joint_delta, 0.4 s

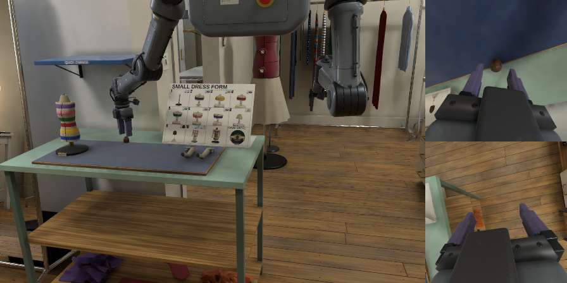R joints -17 6 -10 121 14 -74 -2, 429 -220 996, 50 0 -87, 0 -100 0, 94. L joints 20 27 45 43 -14 -75 114, 387 676 860, 1 0 -100, 49 87 1, 52. Torso joints 611. Base. Camera -1108 -213 1327, 91 28 -30, 28 -96 -4

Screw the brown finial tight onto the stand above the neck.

R499500501500499500500500 L530524476390527579477460
